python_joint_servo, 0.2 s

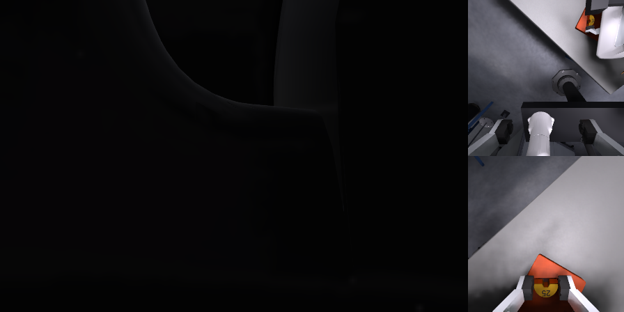R joints 38 47 6 81 32 38 103, 611 197 37, -4 50 -87, 100 9 1, 28. L joints 3 -28 2 143 1 65 4, 456 324 245, 0 0 -100, 0 -100 0, 80. Camera 167 -242 366, 65 63 -43, 69 -72 -2
right.servo_j([0.665, 0.823, 0.101, 1.414, 0.567, 0.660, 1.792])
right.gripper.move(0.028)
left.servo_j([0.048, -0.481, 0.038, 2.492, 0.020, 1.130, 0.073])
left.gripper.move(0.080)

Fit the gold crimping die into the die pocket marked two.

right.servo_j([0.664, 0.828, 0.102, 1.413, 0.568, 0.657, 1.789])
right.gripper.move(0.001)
